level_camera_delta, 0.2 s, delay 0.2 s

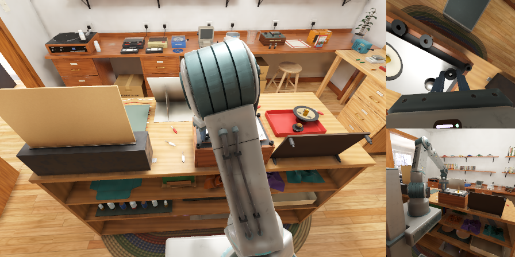R 56 567 526, -1 100 2, -80 0 -61, 28. Base. Head -3 45. Camera 736, 0 71 71, 100 0 0

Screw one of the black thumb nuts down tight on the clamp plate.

R502502497499565500472 B500500500
